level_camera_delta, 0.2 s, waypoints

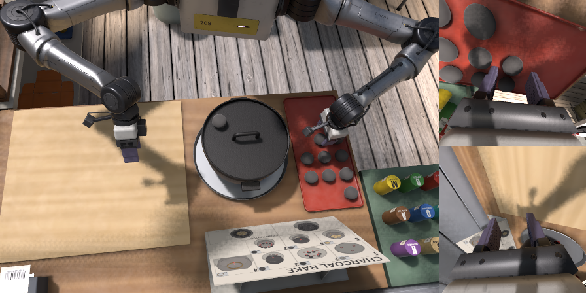R -187 876 327, 5 85 -53, -8 53 84, 50. L 417 1010 453, 0 100 0, -19 0 98, 54. Base. Camera 1075, 6 93 37, 100 -6 0

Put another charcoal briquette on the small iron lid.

R501500501 L500534500500500500500 B500500500
